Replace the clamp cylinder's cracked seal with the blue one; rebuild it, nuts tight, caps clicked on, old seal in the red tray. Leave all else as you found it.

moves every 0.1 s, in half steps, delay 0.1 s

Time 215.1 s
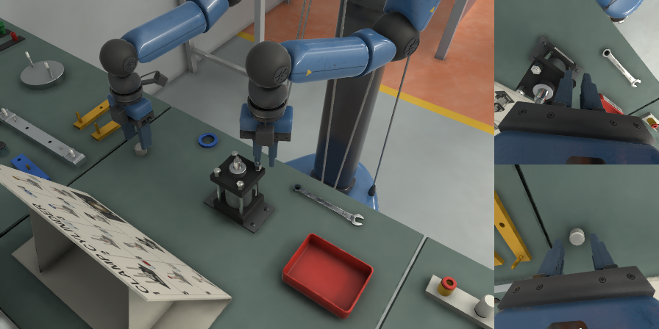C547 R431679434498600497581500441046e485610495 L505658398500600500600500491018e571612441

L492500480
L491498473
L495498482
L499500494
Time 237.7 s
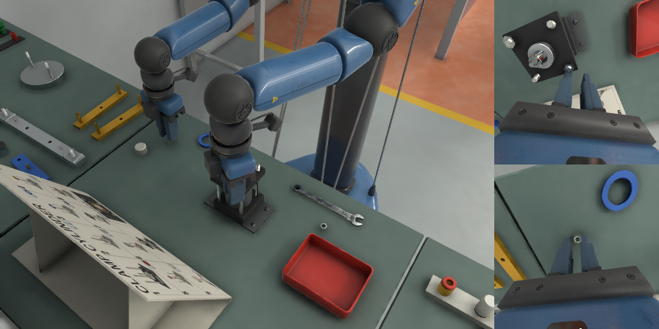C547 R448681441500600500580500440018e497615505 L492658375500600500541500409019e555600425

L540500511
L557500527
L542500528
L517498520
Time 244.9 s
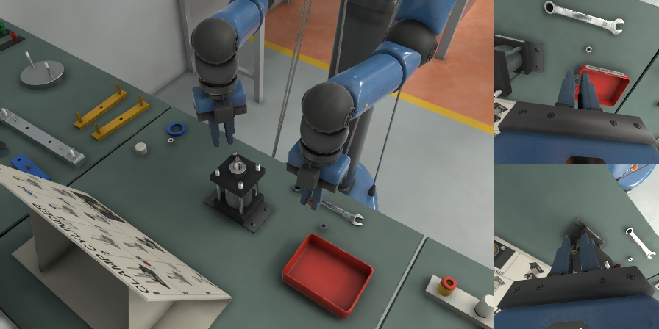C547 R488652405500600500594500533018e503608482 L533665372500600500585500447012e580614436

R527496475499484498500 L570582484498492501500
L562576486498492501500
L545562490
R497500504500500500500 L524546494499498498500
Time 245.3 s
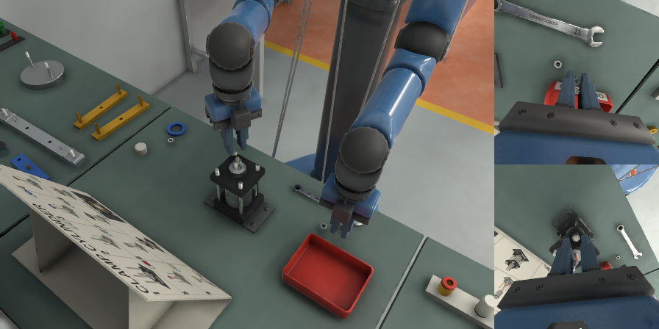C547 R491651401500600500592500540018e504607479 L546682369499600500587501451012e586615438

R498500501 L510530497499498498500
L502518499
L500510500
hold
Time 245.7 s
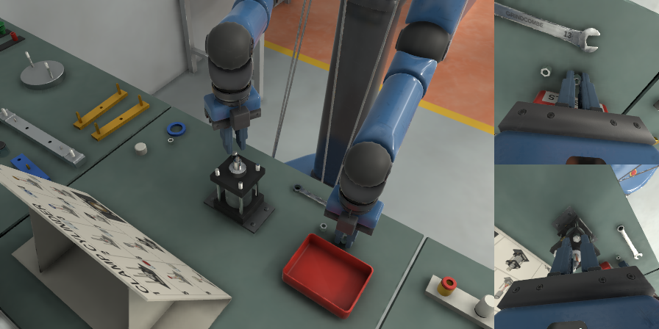C547 R491651401500600500592500540018e504607479 L547687369500600500587500451012e586615438

hold
R501510502
R501518502
R500522500500498500500
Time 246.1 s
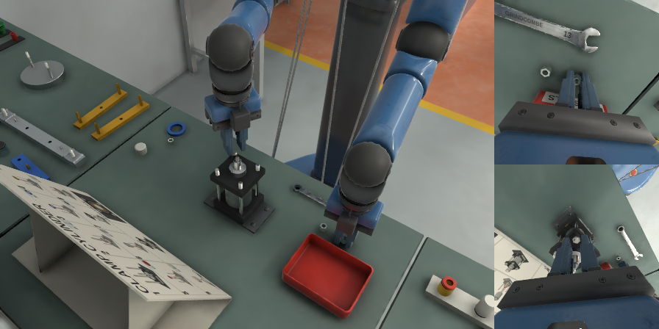C547 R491653402500600500592500540018e504607480 L547687369500600500587500451012e586615438

R500522500
R500518500
R499512498
R499506498
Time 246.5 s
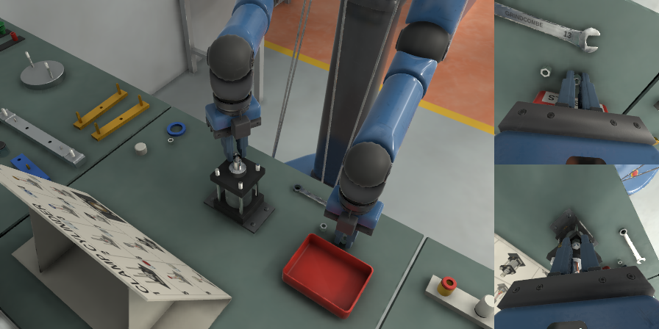C547 R491657402500600500591500541018e504607480 L547687369500600500587500451012e586615438

R500502500
hold
R500500500500500500482
hold
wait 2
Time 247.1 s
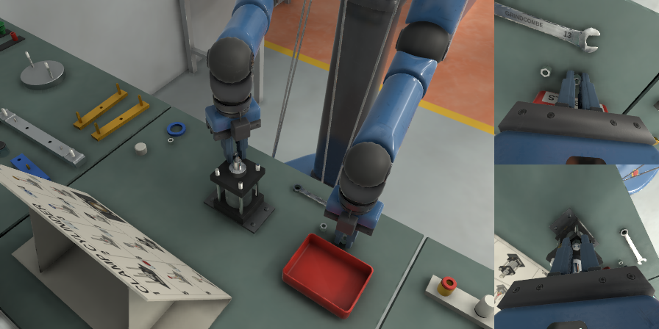C547 R491658402500600500591500541017e504607480 L547687369500600500587500451012e586615438

hold
hold
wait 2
R500498500500456500500 L500500500500500500510
R500498500500414500500 L500500500500500500506
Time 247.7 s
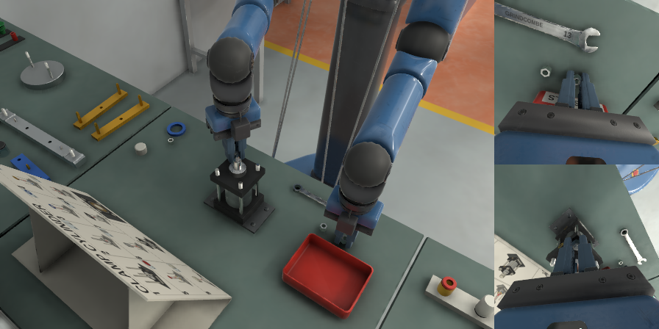C547 R491658402500600500585500553012e504607480 L547687369500600500587500451012e586615438

R500498500500400500500
R500498500500398500500
R500498500500398500500
R500498500500400500500
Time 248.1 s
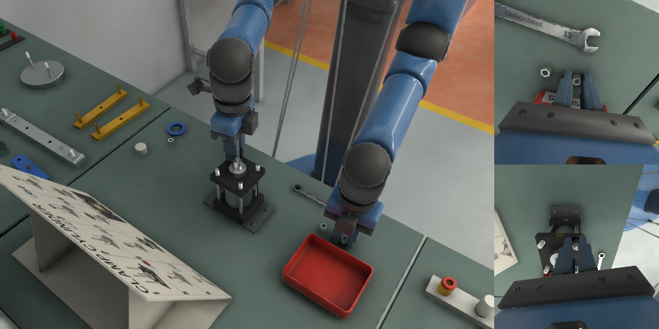C547 R491658402500600500523500597012e504607480 L547687369500600500587500451018e586615438

R500498500500400500500
R500498500498406501510 L500496500
R500498500498442501506 L500476500
R500498500500480500500 L501458502
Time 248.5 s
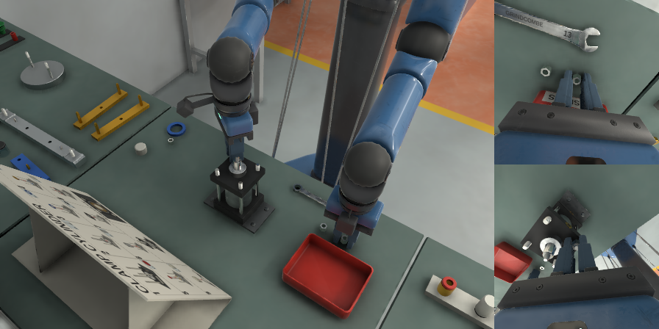C547 R491658402500600500461500592012e504607480 L547685368500600500587500451018e586615438

L501470502
hold
hold
hold
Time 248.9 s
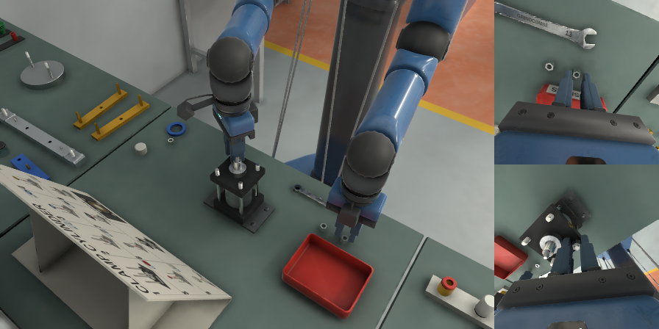C547 R491658401500600500459500591018e504607480 L547681369500600500587500451018e586615438

hold
hold
R513502511
R523502522
R518500518
